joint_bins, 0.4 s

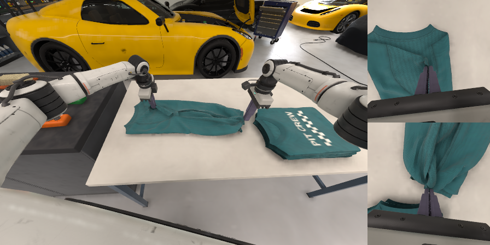R joints 87 14 -101 32 99 -81 -81, 642 -218 48, 0 1 -100, 99 17 0, 2. L joints 79 37 -83 67 -108 77 -49, 635 289 50, 23 5 -97, 96 16 24, 4. Torso joints 344. Base. Head 11 49. Camera 147 15 511, 65 13 -75, 20 -98 0

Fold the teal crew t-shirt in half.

125 122 129 117 128 128 122 5 127 126 128 124 128 126 126 10 128 128 128 128 128 128
